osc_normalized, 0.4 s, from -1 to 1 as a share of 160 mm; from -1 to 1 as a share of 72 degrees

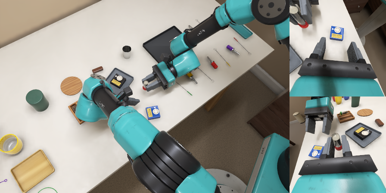R 664 -142 70, 51 84 -17, 86 -51 0, 23. L 642 -27 60, -63 -57 -53, -68 73 1, 63. Camera 481 272 872, 18 -41 -90, -86 -51 5

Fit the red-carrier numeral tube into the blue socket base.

[-0.273, 0.236, -0.054, 0.000, 0.000, 0.008, 1.00, 0.000, 0.000, 0.000, 0.000, 0.000, 0.000, -0.33]
